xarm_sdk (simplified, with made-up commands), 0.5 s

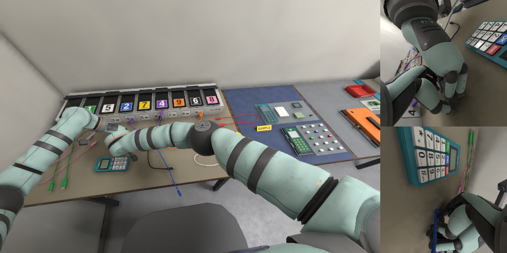R 507 239 775, 69 -16 -71, 1 98 -22, 0, tips 15 30 91, 16 44 92, 6 36 61. L 520 236 760, 10 0 -99, 1 100 0, 16, tips 14 -19 91, 14 -59 91, 5 -36 62. Base. Head -9 46. Camera 154 -9 1329, 57 -10 -82, -15 -99 3
right.set_servo_cartesian([507.0, 238.8, 774.6, -163.1, 42.1, -169.0])
right.set_gripper_position(0)
right.move_thumb(14.6, 30.1, 90.6)
right.move_index(15.8, 43.8, 91.6)
right.move_middle(5.6, 36.2, 60.5)
left.set_servo_cartesian([520.4, 235.9, 760.3, 179.9, 6.0, 179.4])
left.set_gripper_position(166)
left.move_thumb(14.2, -19.4, 91.0)
left.move_index(14.0, -59.2, 91.3)
left.move_middle(4.9, -36.2, 62.3)
base.move(0.0, 0.0, 0.0)
head.move(-8.5, 45.7)

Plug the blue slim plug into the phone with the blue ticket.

right.set_servo_cartesian([507.2, 239.3, 761.6, -164.2, 40.9, -169.8])
right.set_gripper_position(1)
right.move_thumb(14.7, 31.3, 89.9)
right.move_index(15.9, 42.7, 91.5)
right.move_middle(5.5, 36.4, 60.2)
left.set_servo_cartesian([520.1, 235.8, 758.4, 180.1, 6.2, 179.6])
left.set_gripper_position(165)
left.move_thumb(14.1, -19.4, 89.9)
left.move_index(13.9, -59.3, 91.4)
left.move_middle(4.9, -36.2, 62.0)
